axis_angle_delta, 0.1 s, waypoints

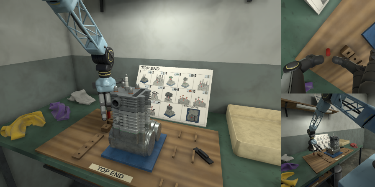R 792 116 74, 1 0 -100, -69 -72 -1, 22, tips 0 -24 158, 30 125 157, 0 22 160, -30 122 159. Base. Camera 204 -407 442, 82 45 -35, 48 -88 -1

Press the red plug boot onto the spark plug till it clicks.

position: 0.0 -0.1 -1.4; gripper: 2.1; thumb: 0.0 0.0 0.0; index: 0.0 -0.2 0.1; middle: 0.0 0.0 0.0; ring: 0.0 0.3 -0.3
base: 0.0 0.0 0.0
